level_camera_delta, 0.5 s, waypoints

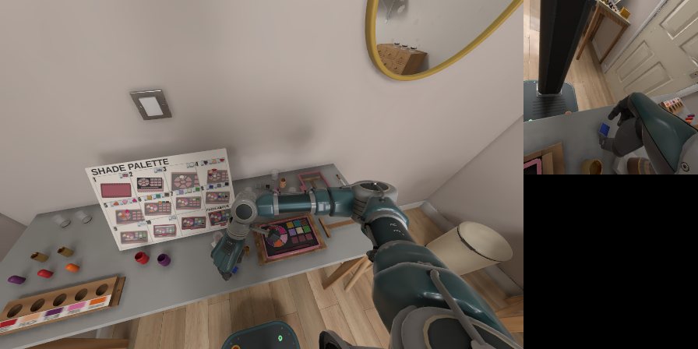R -87 594 168, -1 100 0, -53 0 -85, 20, tips 15 22 124, 15 72 126, 7 44 74, -10 40 66, -21 39 59. Base. Camera 628, 0 72 69, 100 0 0

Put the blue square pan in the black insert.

R495511501500500500499t500500500i500500500m500500500r500500500l500500500 B500500500
